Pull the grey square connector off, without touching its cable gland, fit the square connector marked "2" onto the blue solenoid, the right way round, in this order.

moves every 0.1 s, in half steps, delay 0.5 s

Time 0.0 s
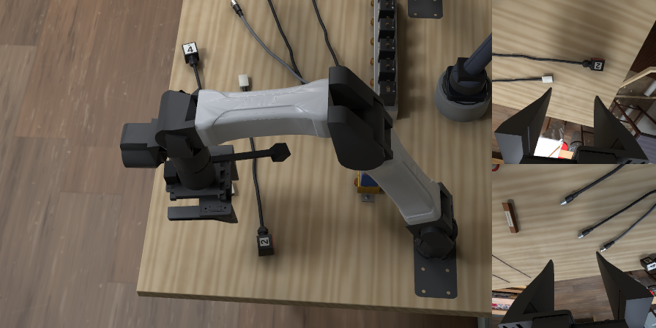C559 R494793558500600498491498400075 L482796413501600502493502400075

hold
L518490502497510499500
L546474504497526497500
L580462508494550496500
L615448516495572498500
L625444525495590504500
L620454529497600510492
L613474527498604511500
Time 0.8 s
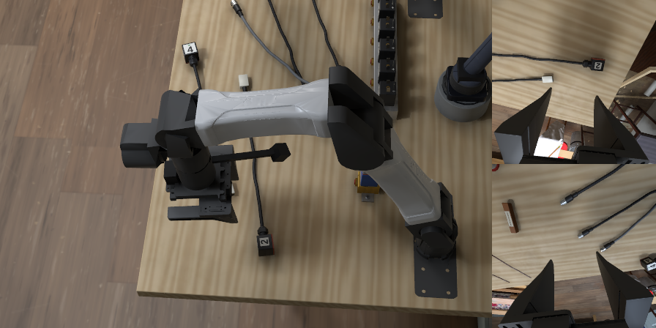C559 R494793558500600498491498400075 L483796413501600502491502400075

L611492526495604508494
L614502518493604505500
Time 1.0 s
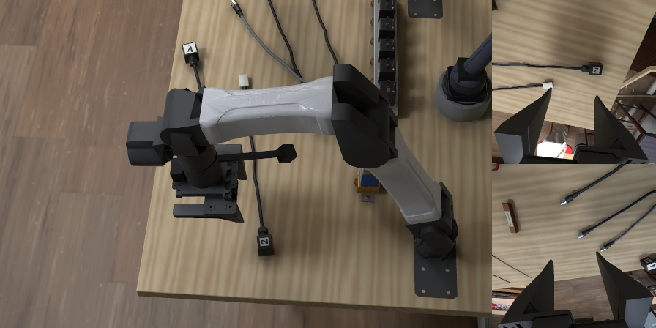C559 R494793558500600498491498400075 L489794415503600502479502402075

L621502509491602499494
L620500501493598498500
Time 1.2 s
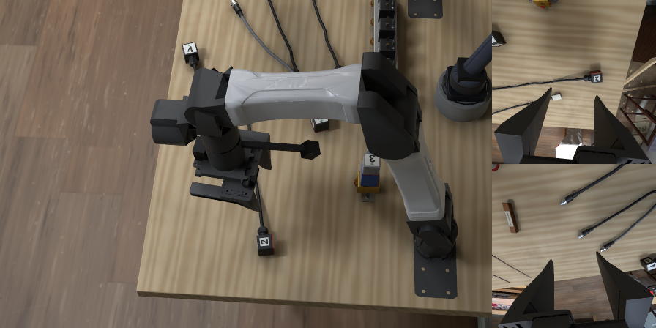C559 R494793558500600498491498400075 L499790419501600502458502409067

L613500499491594499497
L605502500491590499500
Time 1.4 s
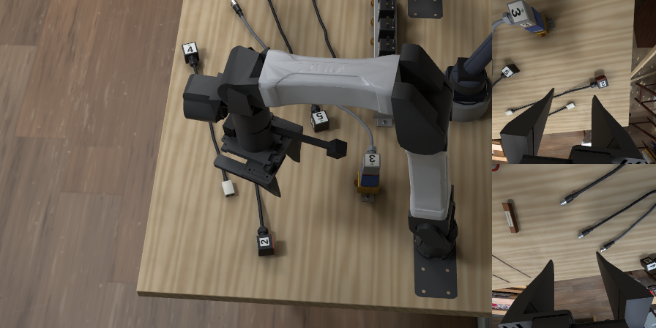C559 R494793558500600498491498400075 L508788421501600502438502422061

L600506503491586499500
L588508501491574499500
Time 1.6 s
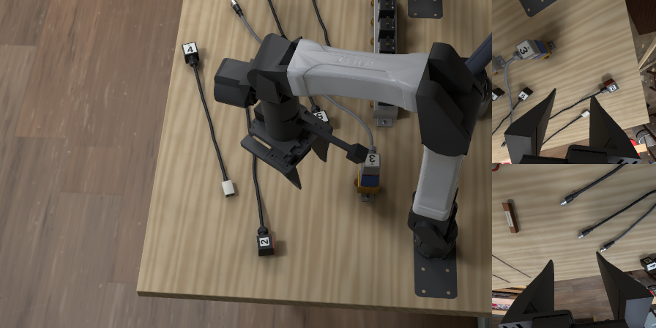C559 R494793558500600498491498400075 L518789424502600500421502439055

L575508495490556502500
L553506488490536502500
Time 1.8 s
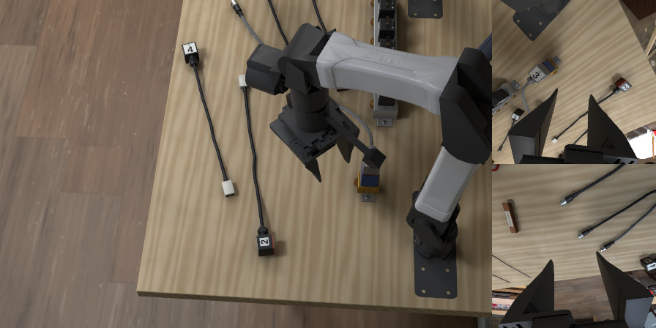C559 R494793558500600498491498400075 L526788426501600500409501459052

L530504484493520503500
hold
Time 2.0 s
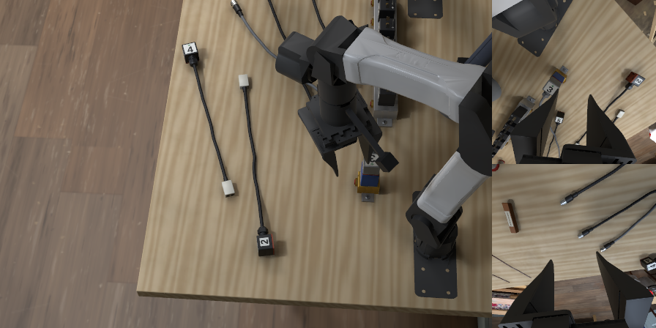C559 R494793558500600498491498400075 L536789429501600500401501485052

hold
hold
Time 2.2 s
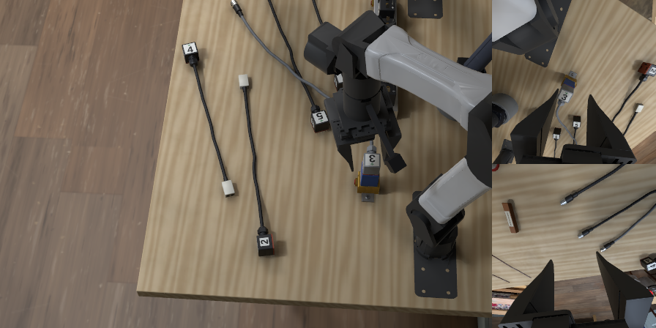C559 R494793558500600498491498400075 L540789430501600499400501497052

L501504487
L494512500500508506500
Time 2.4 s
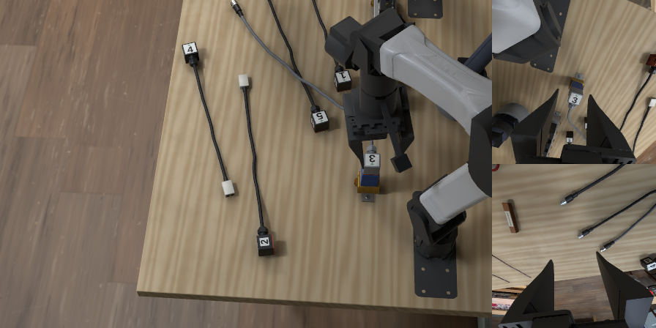C559 R494793558500600498491498400075 L544790430501600499400501505052

L484522519506514510497
L479538534512520515500
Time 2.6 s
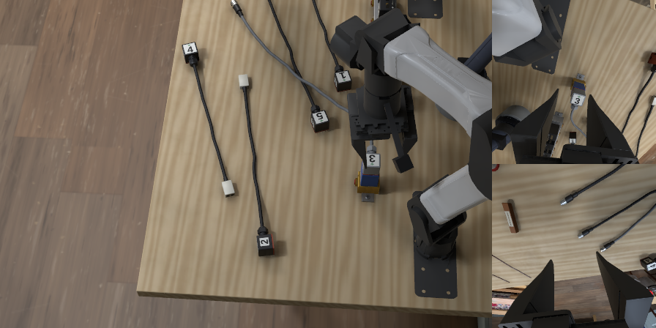C559 R494793558500600498491498400075 L544790430500600499400500506052

L474550544517524517500
L475558542514522514500
L481558533509516512500
L483550524
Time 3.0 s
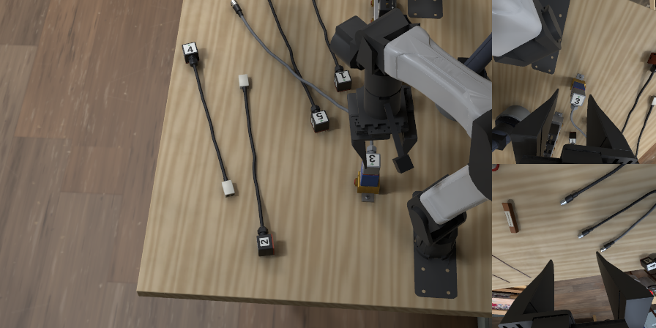C559 R494793558500600498491498400075 L544790430500600498400500506052

L483554522505508509460
L485536516503506507460
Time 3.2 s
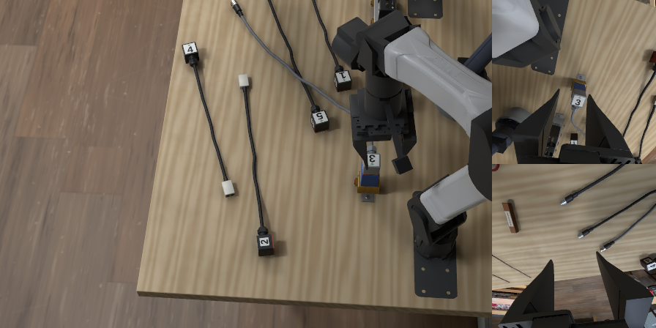C559 R494793558500600498491498400075 L543792431499600500400499510049

L488522513504506505460
L501520508502504499490
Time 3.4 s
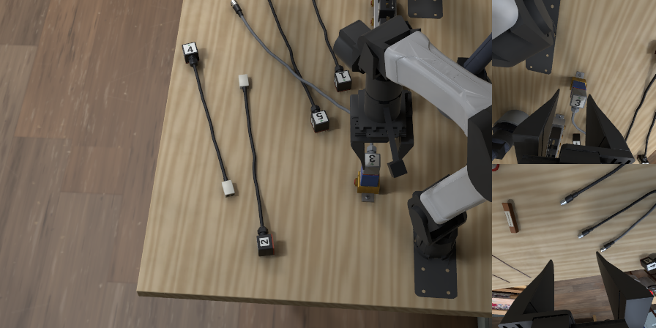C559 R494793558500600498491498400075 L543796433497600502401497514049

L501520508502504499490
L501520508501504497490
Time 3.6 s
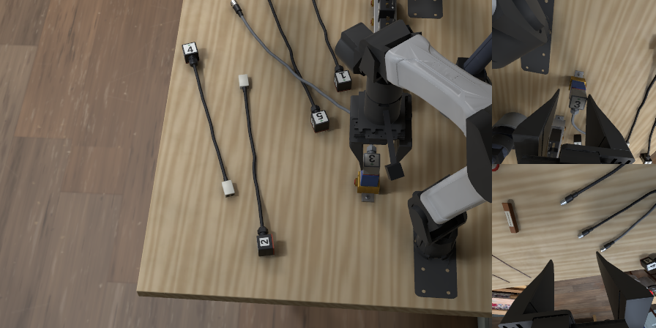C559 R494793558500600498491498400075 L542799434496600503401496516049

hold
hold
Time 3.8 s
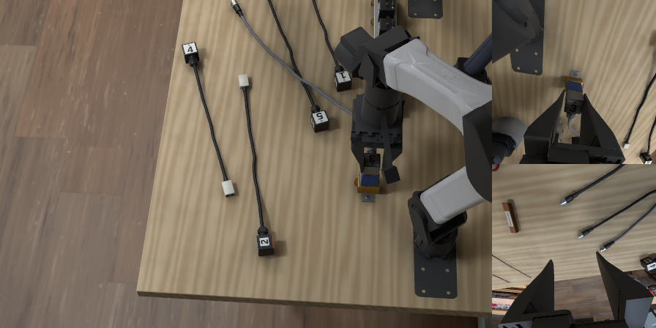C559 R494793558500600498491498400075 L541800435493600504402492516028

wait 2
L500500504499504498500
L498480501498504501500
L496464500501504504500
L492450497505504507500
L493438498507504508500
L495428498
L502428499507502506500
L507434502507500502500
L511456500
L516480492496498495500
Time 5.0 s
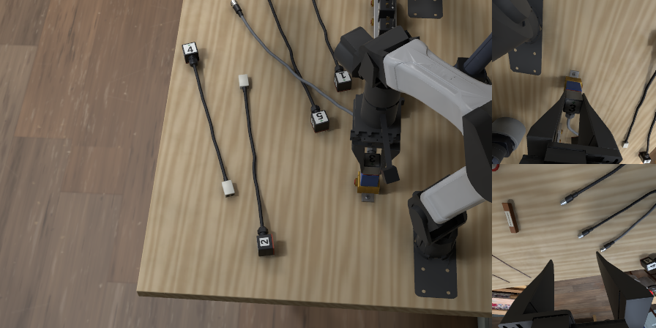C559 R494793558500600498491498400075 L540800434492600503402492516028

L514488492495498493500
hold
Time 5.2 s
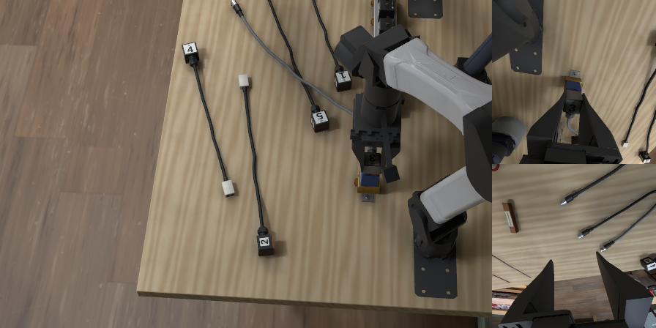C559 R494793558500600498491498400075 L540798434492600503402492516028

hold
hold
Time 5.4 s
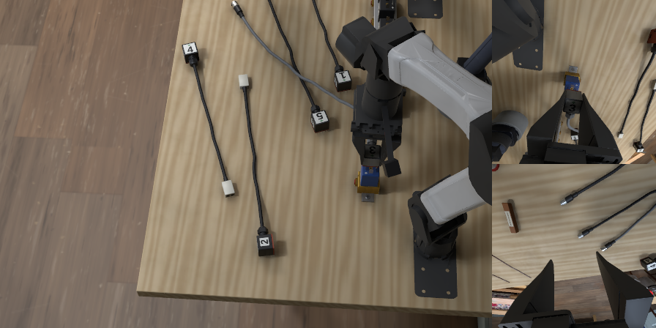C559 R494793558500600498491498400075 L540792436490599507402489516028

hold
L478494504504500499500
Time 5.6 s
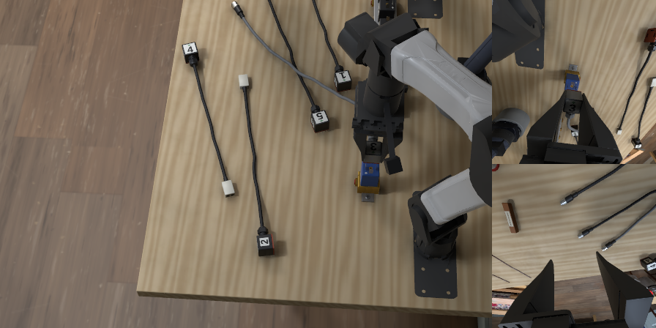C559 R494793558500600498491498400075 L541792434492600505402491516028

L449496507506502500500
L410494500
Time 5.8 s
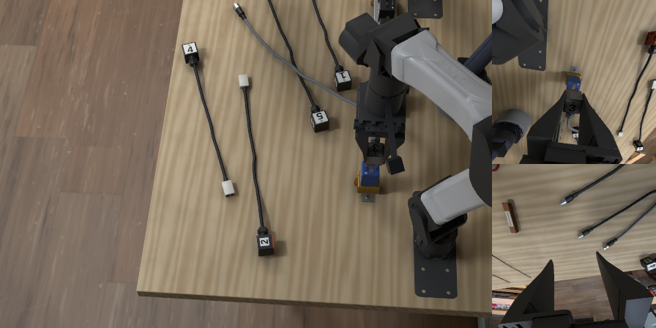C559 R494793558500600498491498400075 L541792434492600505402491516028

L379492497
L355488496510510503500
L342486496
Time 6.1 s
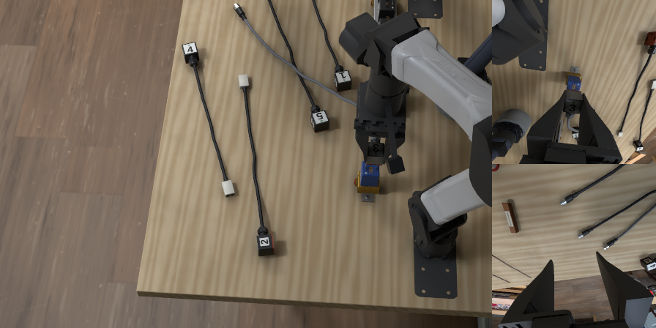C559 R494793558500600498491498400075 L541791434492600505402491516028

L338488496
L341492494508518505500
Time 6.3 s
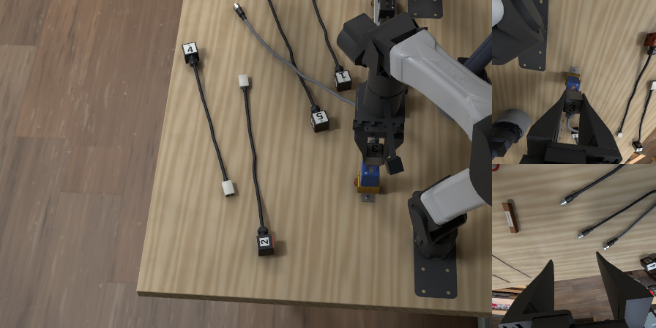C559 R494793558500600498491498400075 L537792432493600503401492513028

L352496488504518500500
L362500482503516497500
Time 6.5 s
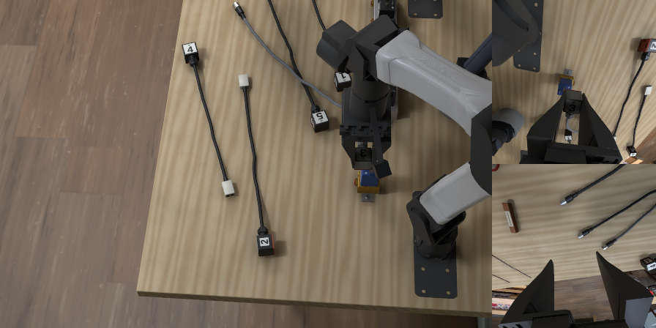C559 R494793558500600498491498400075 L528792429494600502401494510028

L366500481502514495500
L365500479
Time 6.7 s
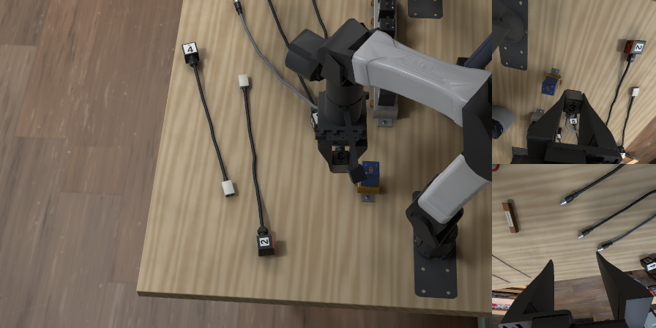C559 R494793558500600498491498400075 L520791427494600503401493510028

L365498479
L365504479
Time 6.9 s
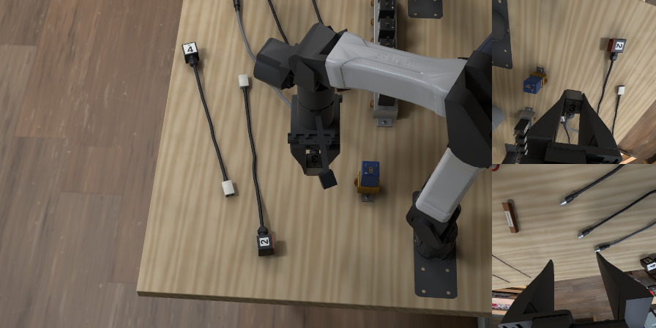C559 R494793558500600498491498400075 L506791425494600503401493511028

L370526479503508497500
L386558482504508499500
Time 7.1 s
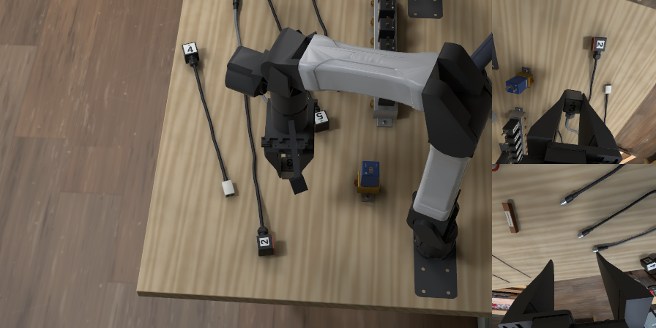C559 R494793558500600498491498400075 L499791424494600503401494512028

L430600486502506495500
L472632494503506490500
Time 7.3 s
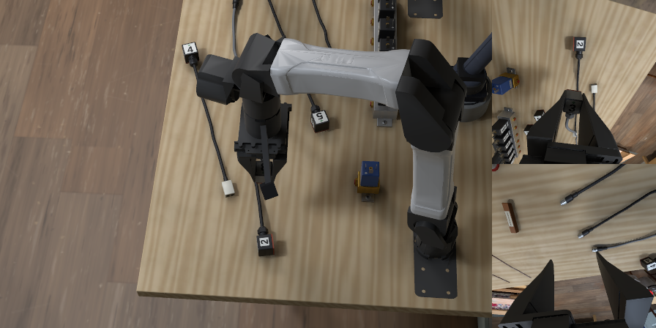C559 R494793558500600498491498400075 L488791421494600503401493513028

L493638503
L505638507504504494500
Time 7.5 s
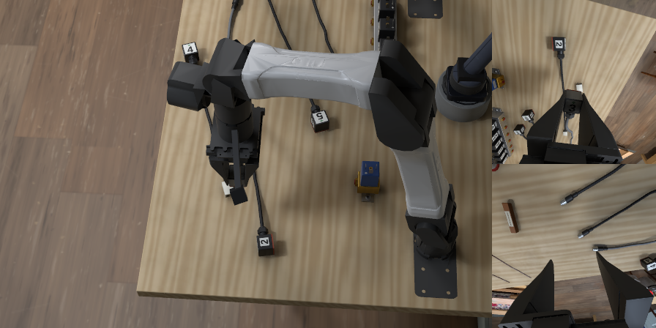C559 R494793558500600498491498400075 L477791420493600503401492514028

L499612509
L487578511
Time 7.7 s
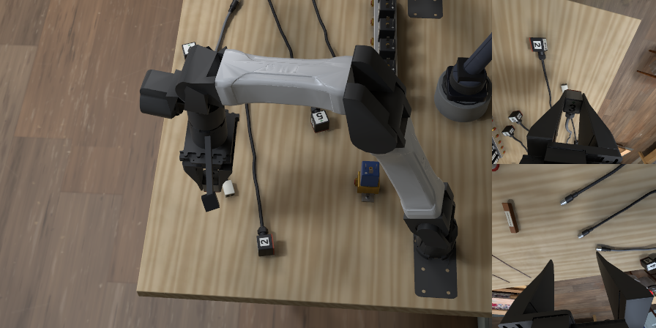C559 R494793558500600498491498400075 L469795418493600503401493515028

L483548511
hold
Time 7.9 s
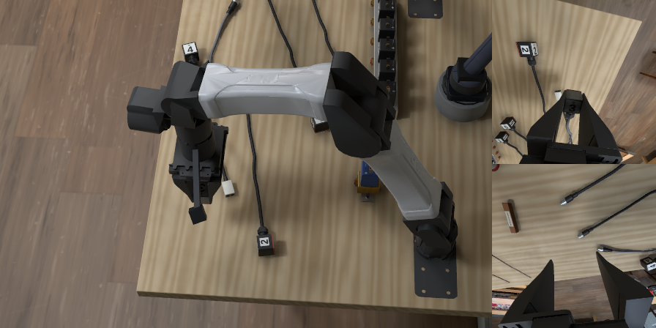C559 R494793558500600498491498400075 L467802416495600502401495516028

hold
L485530510507502506519
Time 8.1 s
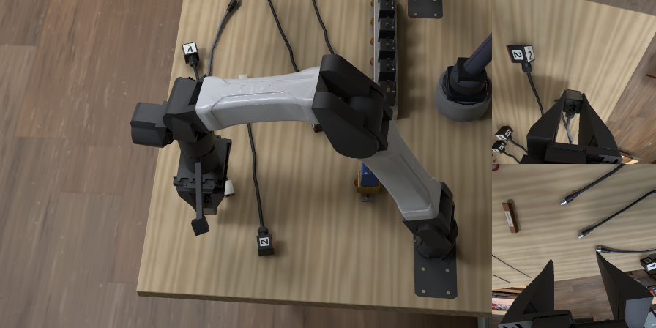C559 R494793558500600498491498400075 L470812416499600502401499516028

hold
hold
